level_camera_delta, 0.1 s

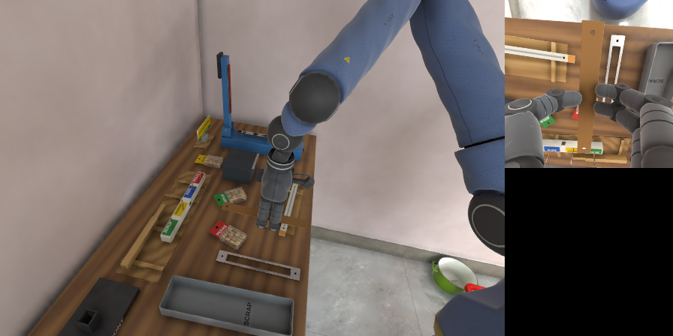R 85 539 474, -1 100 2, -22 2 -98, 18, tips 0 -22 159, 15 19 160, -15 18 160. Base. Camera 679, 4 62 78, 100 -7 0

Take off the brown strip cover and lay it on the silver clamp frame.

R495517447498500500486t500503499i500497498m500498499 B500500500
